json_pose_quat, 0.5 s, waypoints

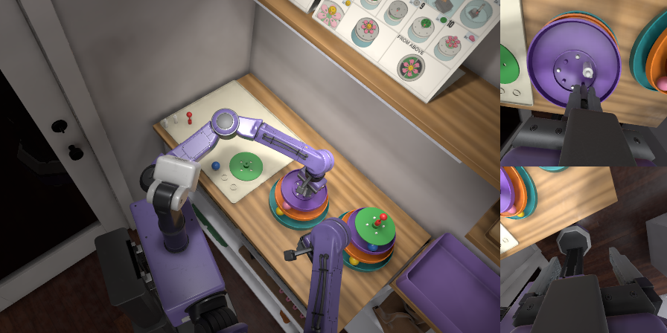R 370 -207 366, 0 0 -100, 0 -100 0, 94. L 571 78 161, 0 0 -100, 26 -97 0, 15. Base. Camera 5 -383 1367, 29 45 -84, 90 -43 8
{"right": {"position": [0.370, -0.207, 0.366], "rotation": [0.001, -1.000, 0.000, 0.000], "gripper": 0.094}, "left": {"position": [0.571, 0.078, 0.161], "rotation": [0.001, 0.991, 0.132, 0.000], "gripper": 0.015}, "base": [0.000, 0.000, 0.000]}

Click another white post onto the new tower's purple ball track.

{"right": {"position": [0.370, -0.206, 0.366]}, "left": {"position": [0.571, 0.079, 0.147], "rotation": [0.000, 0.991, 0.132, 0.000], "gripper": 0.000}}
